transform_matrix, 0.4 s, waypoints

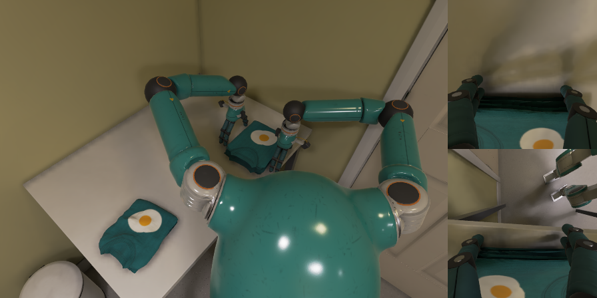R 430 -11 804, 0 0 -100, -90 44 0, 126, tips 0 -74 145, 12 73 147, -12 73 147. L 547 185 805, 0 0 -100, 82 -58 0, 126, tips 0 73 146, 12 -73 147, -12 -72 147. Base. Camera -293 143 1646, 66 7 -75, 11 -99 1
right matrix: -0.444 -0.896 -0.005 0.430 -0.896 0.444 0.001 -0.011 0.001 0.005 -1.000 0.804; gripper: 0.126; thumb: 0.000 -0.074 0.145; index: 0.012 0.073 0.147; middle: -0.012 0.073 0.147
left matrix: 0.579 0.816 -0.004 0.547 0.816 -0.579 0.003 0.185 0.000 -0.004 -1.000 0.805; gripper: 0.126; thumb: 0.000 0.073 0.146; index: 0.012 -0.073 0.147; middle: -0.012 -0.072 0.147
base: 0.000 0.000 0.000

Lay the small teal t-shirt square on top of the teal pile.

right matrix: -0.444 -0.896 -0.005 0.430 -0.896 0.444 0.001 -0.010 0.002 0.005 -1.000 0.837; thumb: 0.000 -0.073 0.145; middle: -0.012 0.072 0.147
left matrix: 0.579 0.816 -0.003 0.548 0.816 -0.579 0.003 0.186 0.001 -0.004 -1.000 0.837; thumb: 0.000 0.074 0.146; index: 0.012 -0.072 0.147
